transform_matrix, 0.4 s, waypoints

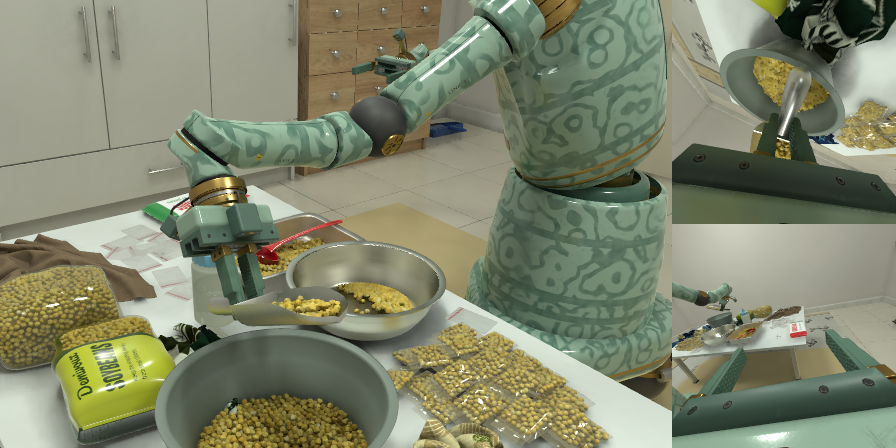R 470 -428 243, 59 80 -7, 81 -59 2, 110. L 550 667 168, -38 55 -75, -63 -74 -23, 17. Camera 393 1298 559, 9 -91 -40, -99 -11 3
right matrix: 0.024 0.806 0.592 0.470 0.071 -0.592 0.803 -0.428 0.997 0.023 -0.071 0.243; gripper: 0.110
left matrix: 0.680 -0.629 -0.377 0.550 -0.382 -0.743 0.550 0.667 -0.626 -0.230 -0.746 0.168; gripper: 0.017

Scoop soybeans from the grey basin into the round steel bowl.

right matrix: 0.023 0.806 0.592 0.469 0.070 -0.592 0.803 -0.428 0.997 0.023 -0.070 0.243
left matrix: 0.679 -0.629 -0.379 0.550 -0.380 -0.742 0.552 0.667 -0.628 -0.231 -0.743 0.168; gripper: 0.000
